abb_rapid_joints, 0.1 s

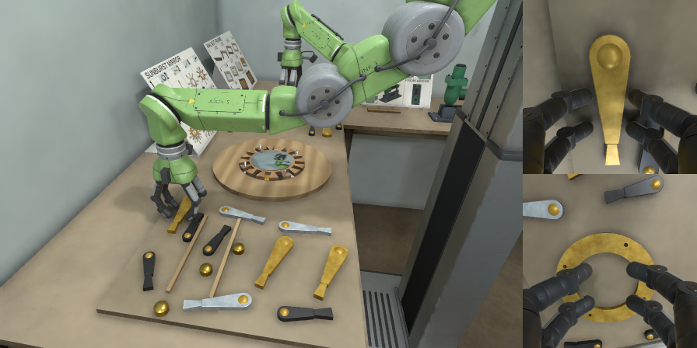R joints 30 -10 45 83 106 164 -3, 416 -391 951, 0 1 -100, 21 98 1, 32, tips 18 -24 146, 18 24 146, -18 24 146, -18 -24 146. L joints 3 29 14 47 35 -109 30, 609 222 837, 0 0 -100, -100 4 0, 33, tips 18 24 147, 18 -25 146, -18 -24 146, -18 25 146. Torso joints 786. Base. Camera 315 784 1304, 15 -84 -52, -98 -18 0
T_ROB_R: MoveAbsJ [30.3,-9.5,45.2,82.5,105.9,164.2,-2.5], vmax, fine, tool0;
T_ROB_R: g_MoveTo 31.6;
T_ROB_R: Set_thumb [18.4,-23.8,146.3];
T_ROB_R: Set_index [18.4,23.8,146.5];
T_ROB_R: Set_middle [-18.4,23.8,146.5];
T_ROB_R: Set_ring [-18.4,-23.8,146.5];
T_ROB_L: MoveAbsJ [2.7,29.1,13.8,46.7,35.1,-108.9,29.9], vmax, fine, tool0;
T_ROB_L: g_MoveTo 32.9;
T_ROB_L: Set_thumb [18.4,24.4,146.7];
T_ROB_L: Set_index [18.4,-24.5,146.3];
T_ROB_L: Set_middle [-18.4,-24.4,146.3];
T_ROB_L: Set_ring [-18.4,24.5,146.4];
Set_torso [786.3];
Set_base [0.0,0.0,0.0];

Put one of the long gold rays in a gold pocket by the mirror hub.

T_ROB_R: g_MoveTo 31.9;
T_ROB_R: Set_thumb [18.4,-23.9,146.3];
T_ROB_R: Set_index [18.4,24.1,146.6];
T_ROB_R: Set_middle [-18.4,24.1,146.6];
T_ROB_R: Set_ring [-18.4,-24.1,146.6];
T_ROB_L: MoveAbsJ [2.7,29.2,13.7,46.5,34.9,-108.7,30.1], vmax, fine, tool0;
T_ROB_L: g_MoveTo 20.1;
T_ROB_L: Set_thumb [18.4,19.1,146.7];
T_ROB_L: Set_index [18.4,-15.9,146.3];
T_ROB_L: Set_middle [-18.4,-20.3,146.3];
T_ROB_L: Set_ring [-18.4,19.6,146.4];
